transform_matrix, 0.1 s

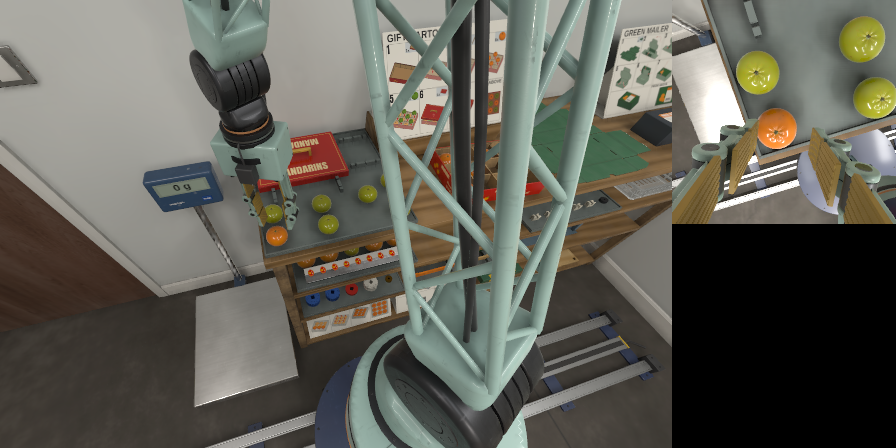R 493 71 106, 0 -3 -100, -65 -76 2, 59. Camera 44 172 640, 53 -32 -79, -52 -86 0
matrix: 0.758 -0.652 -0.003 0.493 -0.652 -0.758 -0.025 0.071 0.014 0.021 -1.000 0.106; gripper: 0.059

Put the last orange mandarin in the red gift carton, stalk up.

matrix: 0.757 -0.653 -0.002 0.494 -0.653 -0.757 0.003 0.078 -0.003 -0.001 -1.000 0.098
